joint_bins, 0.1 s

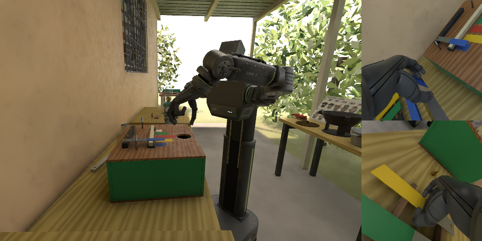R joints 84 121 -127 113 125 -38 -92, 202 -443 846, 0 0 -100, 64 77 0, 16, tips 14 18 90, 14 57 91, 5 37 61, -8 34 55, -18 33 49. L joints 110 37 -104 56 124 -67 -34, 656 225 1174, 0 0 -100, -65 76 0, 41, tips 13 -12 104, 20 -66 105, 6 -65 105, -8 -34 55, -18 -32 50. Torso joints 757. Base. Camera 1019 630 1318, -64 -73 -25, -76 65 2

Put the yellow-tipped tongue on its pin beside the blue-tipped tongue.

128 128 128 128 128 128 128 0 128 127 128 128 129 128 128 128 127 128 128 128 128 128 128 128 128 128 128 128 128 128 129 128 128 128 128 128 128 128 128 128 128 128 128 128 128 128 128 128 128 128
